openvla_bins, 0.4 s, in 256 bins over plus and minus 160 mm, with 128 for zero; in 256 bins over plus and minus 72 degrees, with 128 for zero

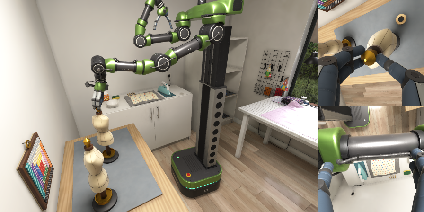R 35 -654 1297, 5 90 43, -96 17 -24, 126, tips 0 -75 146, 12 74 147, -12 74 147. L -348 3 889, -16 98 8, -1 -8 100, 17, tips 0 16 144, 12 -19 148, -12 -18 147. Base. Camera 1599, -5 -90 -43

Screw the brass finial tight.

128 128 128 128 128 128 255 128 128 128 128 128 128 128 128 128 129 128 127 115 209 159 5 128 128 128 128 129 128 128 128 128 128 128 128
